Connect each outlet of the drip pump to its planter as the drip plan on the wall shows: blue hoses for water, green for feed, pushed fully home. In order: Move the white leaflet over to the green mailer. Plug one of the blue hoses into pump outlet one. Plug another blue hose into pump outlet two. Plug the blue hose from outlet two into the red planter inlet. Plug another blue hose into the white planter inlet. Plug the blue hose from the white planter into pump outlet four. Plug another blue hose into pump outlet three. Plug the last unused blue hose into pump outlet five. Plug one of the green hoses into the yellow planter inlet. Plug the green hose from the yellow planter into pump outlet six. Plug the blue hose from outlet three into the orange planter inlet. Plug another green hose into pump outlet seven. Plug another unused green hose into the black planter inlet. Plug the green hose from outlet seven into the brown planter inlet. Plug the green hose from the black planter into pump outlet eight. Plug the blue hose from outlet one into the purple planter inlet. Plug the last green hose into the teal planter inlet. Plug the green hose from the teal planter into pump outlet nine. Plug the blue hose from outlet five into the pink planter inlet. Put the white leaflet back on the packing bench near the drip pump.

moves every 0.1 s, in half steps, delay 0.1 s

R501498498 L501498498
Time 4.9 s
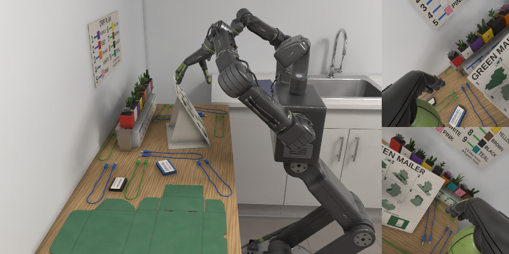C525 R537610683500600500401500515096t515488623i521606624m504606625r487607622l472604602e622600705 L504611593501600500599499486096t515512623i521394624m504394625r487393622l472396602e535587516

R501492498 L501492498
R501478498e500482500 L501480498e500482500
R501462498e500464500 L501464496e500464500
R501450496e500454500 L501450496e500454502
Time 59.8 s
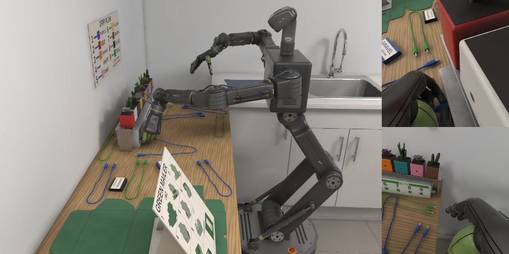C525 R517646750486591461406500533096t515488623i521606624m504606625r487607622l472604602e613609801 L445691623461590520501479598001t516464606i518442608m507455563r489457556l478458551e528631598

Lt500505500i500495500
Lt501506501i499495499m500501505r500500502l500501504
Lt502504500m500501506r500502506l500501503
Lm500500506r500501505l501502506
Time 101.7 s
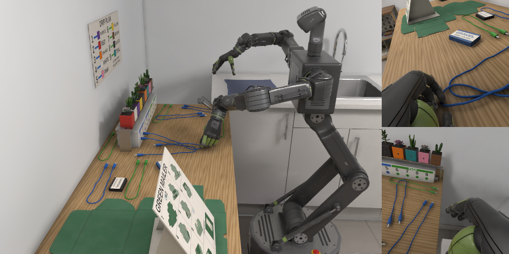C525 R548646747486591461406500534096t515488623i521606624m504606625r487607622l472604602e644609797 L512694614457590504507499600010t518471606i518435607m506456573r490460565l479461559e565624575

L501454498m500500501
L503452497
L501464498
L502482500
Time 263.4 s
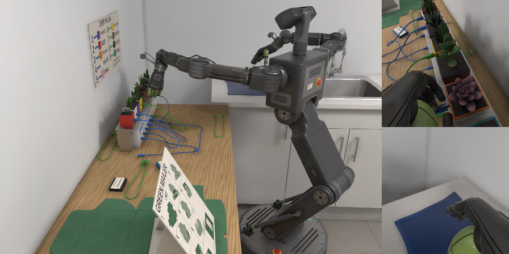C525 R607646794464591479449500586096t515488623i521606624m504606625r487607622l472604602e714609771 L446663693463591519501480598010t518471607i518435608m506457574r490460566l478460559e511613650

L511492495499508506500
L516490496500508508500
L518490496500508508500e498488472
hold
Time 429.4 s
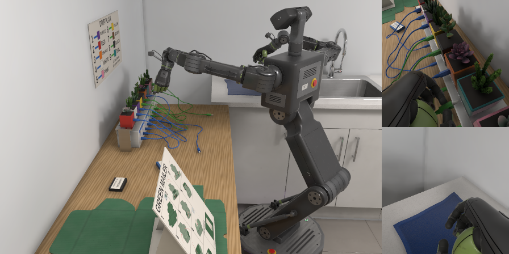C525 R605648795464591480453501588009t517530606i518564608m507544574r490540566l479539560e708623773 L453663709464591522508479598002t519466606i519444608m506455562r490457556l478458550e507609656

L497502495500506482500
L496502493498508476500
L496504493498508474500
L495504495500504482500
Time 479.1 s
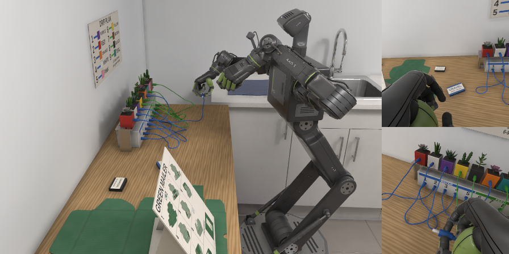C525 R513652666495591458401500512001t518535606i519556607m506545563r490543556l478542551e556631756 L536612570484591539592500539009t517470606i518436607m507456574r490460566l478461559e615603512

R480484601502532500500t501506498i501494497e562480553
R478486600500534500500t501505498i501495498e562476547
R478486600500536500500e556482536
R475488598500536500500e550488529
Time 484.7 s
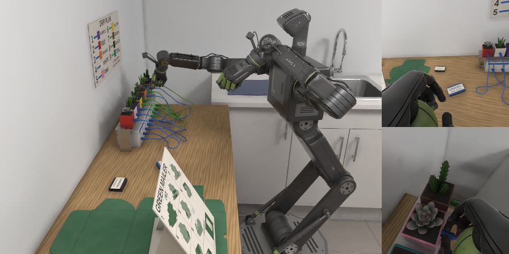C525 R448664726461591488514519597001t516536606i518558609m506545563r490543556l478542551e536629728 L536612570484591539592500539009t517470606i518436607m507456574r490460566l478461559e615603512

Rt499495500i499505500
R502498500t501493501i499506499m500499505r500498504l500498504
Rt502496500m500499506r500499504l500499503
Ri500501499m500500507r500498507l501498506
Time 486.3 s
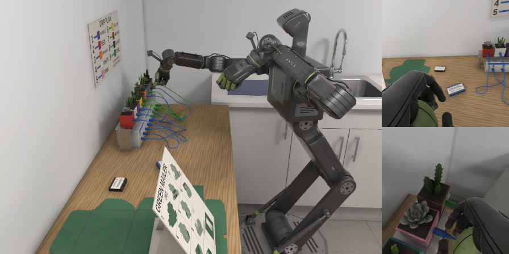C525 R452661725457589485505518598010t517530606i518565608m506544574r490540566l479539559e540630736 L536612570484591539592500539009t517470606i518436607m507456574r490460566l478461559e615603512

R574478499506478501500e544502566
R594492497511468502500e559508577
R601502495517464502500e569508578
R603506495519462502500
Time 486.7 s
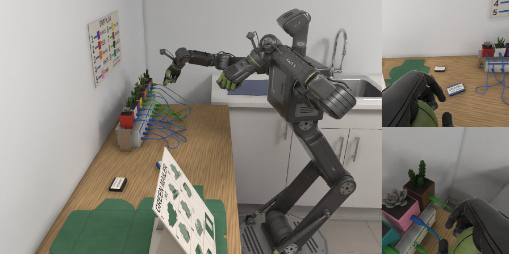C525 R470658724459590484484510598010t517530606i518565608m506544574r490540566l479539559e552631752 L536612571484591539592500539009t517470606i518436607m507456574r490460566l478461559e615603511

R597506492517458502500
R585498486513454503500
R569490480509450502500
R556484477504450499500
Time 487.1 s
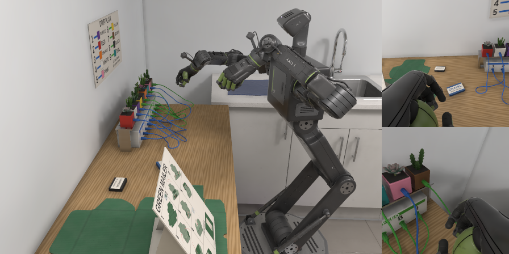C525 R488658721462590480452500588010t517530606i518565608m506544574r490540566l479539559e568630765 L536612570484591539592500539009t517470606i518436607m507456574r490460566l478461559e615603512

R546480477502450500500
R537478475500450500500
R535476473500450500500
R535474473500452500500
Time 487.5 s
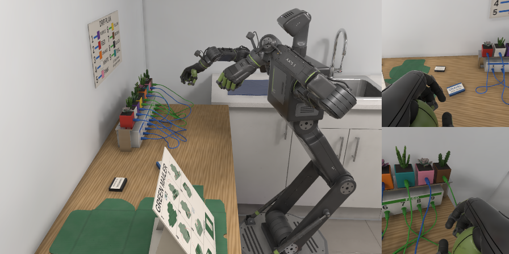C525 R497654715473591469423499564010t517530606i518565608m506544574r490540566l479539559e579626770 L536612570484591539592500539009t517470606i518436607m507456574r490460566l478461559e615603512

R537476475498452500500
R537476473498450500500
R535476473500450500500
R533476474500452500500
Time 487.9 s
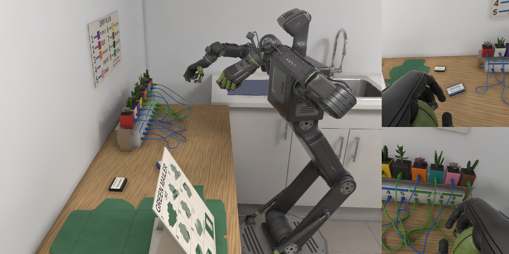C525 R505649708487591461405500532010t517530606i518565608m506544574r490540566l479539559e587623773 L536612571484591539592500539009t517470606i518436607m507456574r490460566l478461559e615603512

R526482480500462500500
R512490491
R503496497498496500500
hold
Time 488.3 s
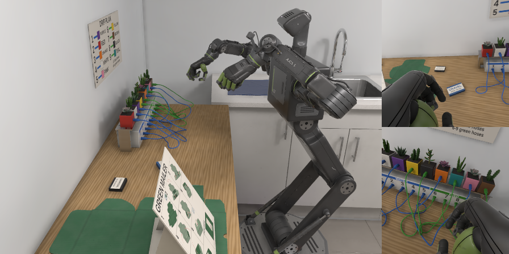C525 R509647706493591459401500516010t517530606i518565608m506544574r490540566l479539559e590622774 L536612570484591539592500539009t517470606i518436607m507456574r490460566l478461559e615603512

hold
Lt501501502i499499503m500500501
Lt501507509i499491511m499499511r500501505l501500502
Lt501522517i500475517m498491532r499499524l502502515
Lt500530515i502467513m498463546r497474549l499491538
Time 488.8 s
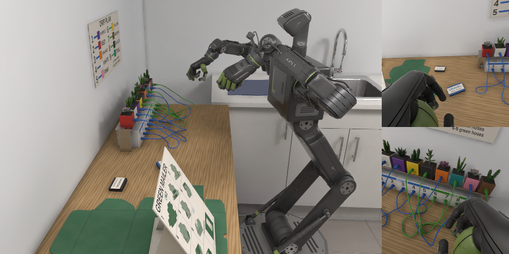C525 R509647706493591458401500516010t517530606i518565608m506544574r490540566l479539559e590622774 L536612571484591539592500539024t518479616i517424620m506456589r490462575l480462564e615603512

Lt499530508i504474505m498441537r497443549l493459546
Lt498520501m500449517r499443528l491439528
Lt498511498i502493498m500475501r500463505l495447504
Li501496499m500491499r500481498l499472492
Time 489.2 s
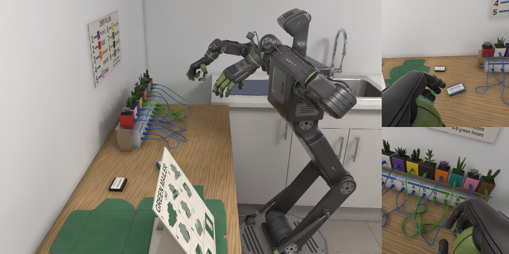C525 R509647706493591458401500516010t517530606i518565608m506544574r490540566l479539559e590622774 L536612571484591539592500539096t516510624i521397625m504397625r488403623l471406607e615603512

Lt499502499
Ll500495497
hold
hold
B501505499
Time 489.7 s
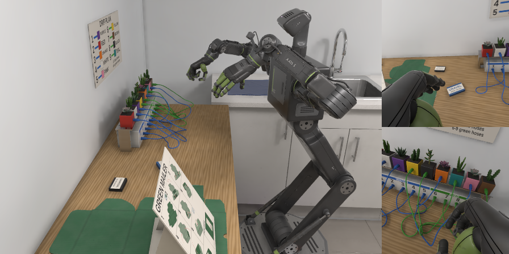C525 R509647706493591458401500516010t517530606i518565608m506544574r490540566l479539559e590622774 L536612570484591539592500539096t515512623i521394624m504394625r487393622l472398603e615603512

B502513496
B504522494
B506530492
B508538489
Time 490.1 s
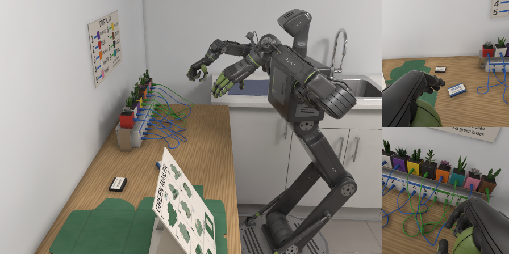C525 R509647701493590458401500517010t517530606i518565608m506544574r490540566l479539559e591622766 L535612566484591539593500538096t515512623i521394624m504394625r487393622l472397603e613604503

B510545487
B511551485
B512556484
B512560483
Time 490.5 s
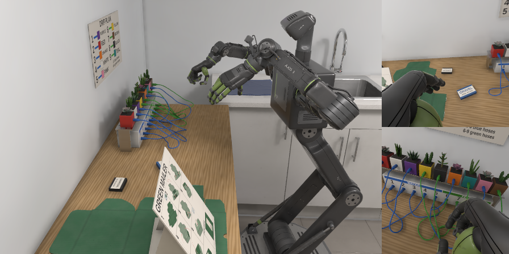C525 R510647685491591459402500521010t517530606i518565608m506544574r490540566l479539559e595622745 L530612548486591540594500534096t515512623i521394624m504394625r487393622l472397603e604603482

B513563482
B513564482
B513564482
B513562482
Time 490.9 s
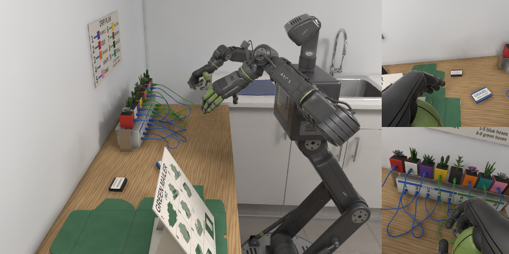C525 R510647663489591459404500526010t517530606i518565608m506544574r490540566l479539559e598622719 L522612525488591541596500529096t515512623i521394624m504394625r487393622l472397603e593603455

B513560482
B512556484
B511551486
B509545487
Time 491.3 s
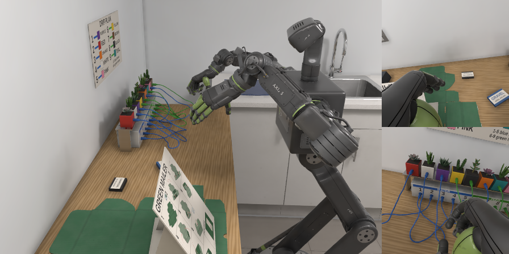C525 R508647642487591460405500531010t517530606i518565608m506544574r490540566l479539559e599622695 L514612504490590541597500524096t515512623i521394624m504394625r487393622l472397603e581603432

B507538489
B506530491
B504521494
B502513496
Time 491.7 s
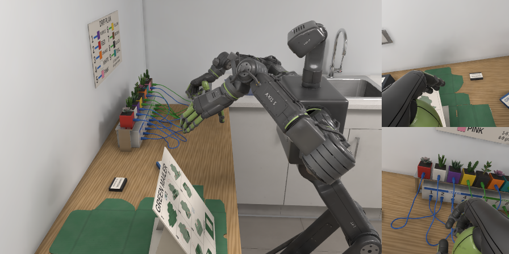C525 R507647630486591461406500534010t517530606i518565608m506544574r490540566l479539559e600622682 L508612492492590542598500521096t515512623i521394624m504394625r487393622l472396603e574603419

hold
hold
hold
hold
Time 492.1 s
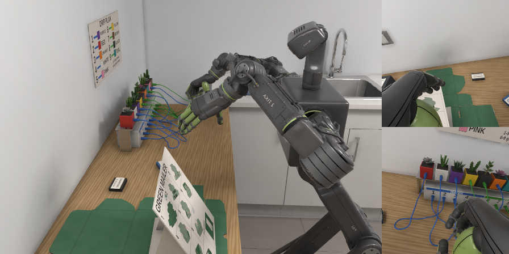C525 R507647629485591460406500535010t517530606i518565608m506544574r490540566l479539559e600622680 L508612491492591541598500520096t515512623i521394624m504394625r487393622l472396603e574603418

hold
hold
hold
hold
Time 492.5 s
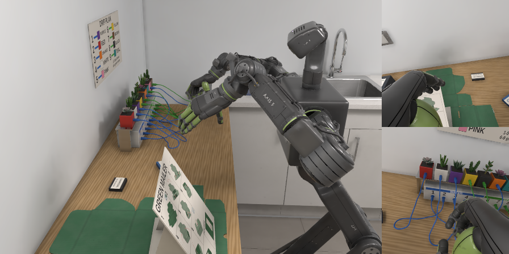C525 R507647629485591460406500535010t517530606i518565608m506544574r490540566l479539559e600622680 L508612491492591542598500520096t515512623i521394624m504394625r487393622l472396603e574603418

L484498467490510494500t500487501i500506501m500507500r500507500l500506503
L466496432482518486500t500482502i500512501m500512500r500512500l500510505
L456498416480522484500t500484501i500514501m500512500r500511500l500510505
L456500416480522484500t500487500i500511500m500512500r500511500l500512503
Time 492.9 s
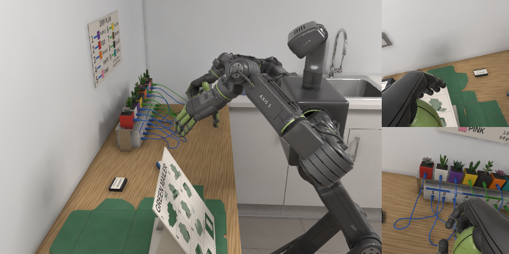C525 R507647629485591460406500535010t517530606i518565608m506544574r490540566l479539559e600622680 L503612481501594534599494512079t515498624i521404626m504403625r487403622l472405607e572603418

L458500417480522484500t500488500i500511500m500512500r500511500l500511502
L459498421478522485500t500495500i500511500m500512500r500511500l500508500
L459498421478522485500t500496500i500511500m500511500r500511500l500504500e470472521
L457500422478520485500t500497500i500505500m500505500r500505500l500504500
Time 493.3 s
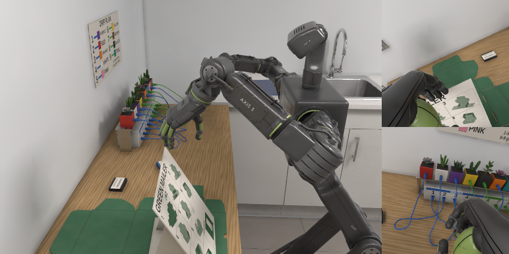C525 R507647629485591461406500535010t517530606i518565608m506544574r490540566l479539559e600622680 L494612463518597518598483497053t515487624i521419626m504418625r487416622l473418609e566599422

L451510429481518488500i500503500m500504500r500505500
L444526443483516490500t500501500m500501500
L437544469488510494500t500494499i500505499m500503499
L437552492t499500500i500501500m500501500
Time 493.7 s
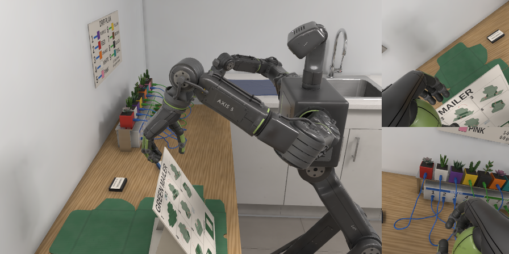C525 R507647629485591461406500535010t517530606i518565608m506544574r490540566l479539559e600622680 L482616448529596503595472487047t515485624i521423626m504423625r487422622l472421609e556596428

L460536503t500493500i500503500m500502500
Lt500501500i500498500m500500501
L502498501t500501500
Lm500499500
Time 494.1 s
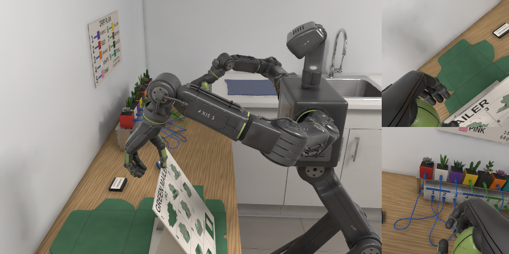C525 R507647629485591460406500535010t517530606i518565608m506544574r490540566l479539559e600622680 L475623448529596502595472487041t515481624i521425625m504424626r487423622l472421609e553597430

hold
hold
L500498502
hold
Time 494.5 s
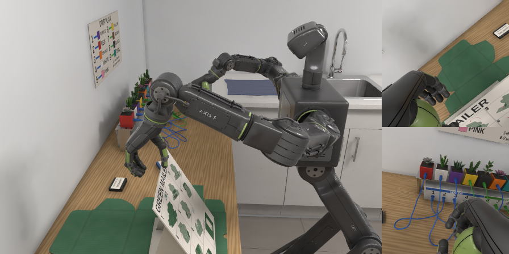C525 R507647629485591460406500535010t517530606i518565608m506544574r490540566l479539559e600622680 L475623448528596502595472487044t515482624i521424625m504424625r487423622l472421609e553597430

L502496501
hold
hold
hold
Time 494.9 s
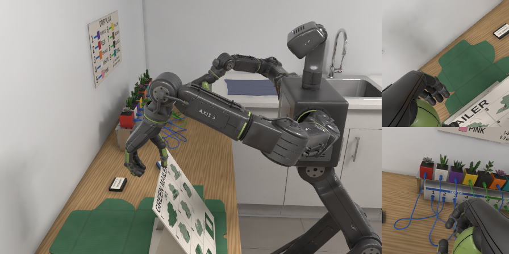C525 R507647629485591460406500535010t517530606i518565608m506544574r490540566l479539559e600622680 L475623449528596502595472487044t515482624i521424625m504424625r487423622l472421609e553597430

L512512499t500495500i500505500m500505500r500506500l500504500
L520528499
L524534498t500495500m500505500r500506500l500504500
L524532498t500498500i500501500m500501500l500504500e524514480
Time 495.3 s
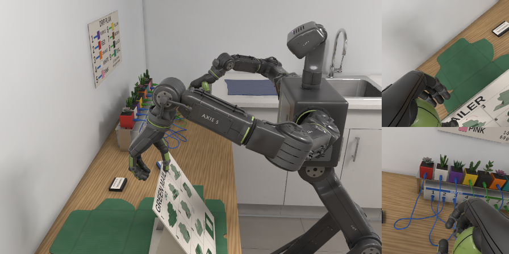C525 R507647629485591460406500535010t517530606i518565608m506544574r490540566l479539559e600622680 L478628449528596502595472487034t515478624i521428625m504428625r487429622l472425609e556601427

L524532498500498500500t501490498i500505499m500503499
L522530499t500496500i500502500m500502500
L515518501t501488497i500507499m500504499
L506504501t500499500i500501500m500501500
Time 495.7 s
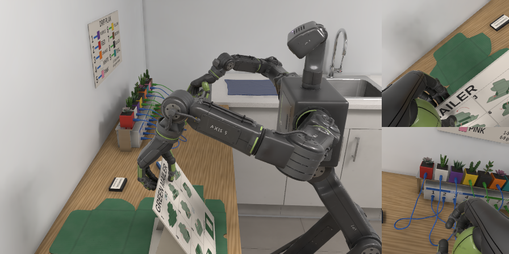C525 R507647629485591460406500535010t517530606i518565608m506544574r490540566l479539559e600622680 L482634448528596502595472488024t516470623i521432625m504431625r487430622l472428609e561603423

Lt499505501i500499500m500499500
Lt499502502i500502501m500504501r500506500l500505500
Li500502501m500504501
Lt500496500i500504500m500505500r500506500l500505500
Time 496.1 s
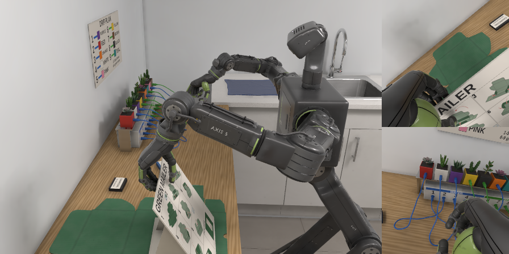C525 R507647629485591460406500535010t517530606i518565608m506544574r490540566l479539559e600622680 L482634448528596502595472488021t515471624i521434625m504435626r487434622l472432609e561603423

Lt500496500i500505500m500506500r500506500l500506500
Lt500496500i500505500m500506500r500506500l500506500
Lt500496500i500505500m500505500r500506500l500506500
Lt500496500i500505500m500506500r500506500l501506500
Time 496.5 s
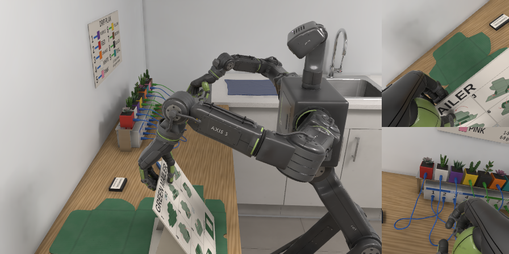C525 R507647629485591460406500535010t517530606i518565608m506544574r490540566l479539559e600622680 L482634448528596502595472488011t515466624i521440625m504441626r487442622l472439609e561603423

Lt500496500i500505500m500506500r500506500l501506500
Lt500496500i500505500m500506500r500506499l500506500
Lt500495500i500506500m500505500
L504498501t500498499i500502499m500501499r500504500l500505500
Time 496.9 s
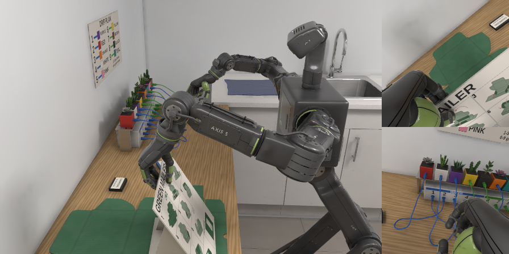C525 R507647629485591460406500535010t517530606i518565608m506544574r490540566l479539559e600622680 L482634448528596502595472488001t515463625i521446626m504448626r487448622l472446610e561603423

L516492500t501491497i500504498m500502498
L531484499t502481492i499508496m500505497r501503499
L537478500t503473487i499513494m501507496r501505498l501502499
L539478499t503474488r501505497
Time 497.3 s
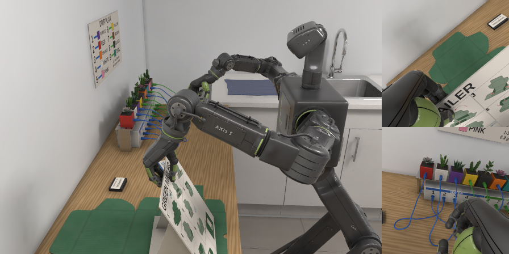C525 R507647629485591460406500535010t517530606i518565608m506544574r490540566l479539559e600622680 L487631448528596502595472488000t516460623i521447625m504448625r488450622l472449609e564604421

L537478500i499514494m501508497l500502499
L534476498m500508497l500501500
L529466500
L523456501m500507496r500502499
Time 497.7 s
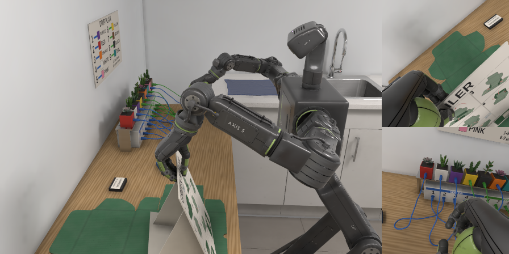C525 R507647629485591460406500535010t517530606i518565608m506544574r490540566l479539559e600622680 L494625448528596502595472488000t516460624i522447625m504450625r488452621l473451609e568605419

L515444501
L506436501e489464515
L502432501e486462518
L502436501e484468518
